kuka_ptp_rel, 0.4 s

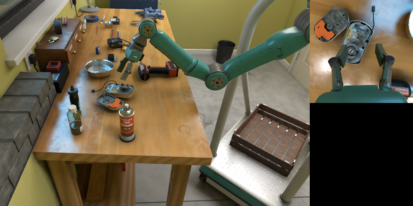R joints 50 48 82 10 -101 -16, 849 -581 1007, 43 -24 -87, -48 -88 0, 62. Camera 1477 132 1572, -62 -50 -61, -66 75 5

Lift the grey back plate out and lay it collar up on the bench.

PTP_REL {A1 -1.33, A2 -2.05, A3 2.85, A4 1.21, A5 -0.64, A6 -2.08}
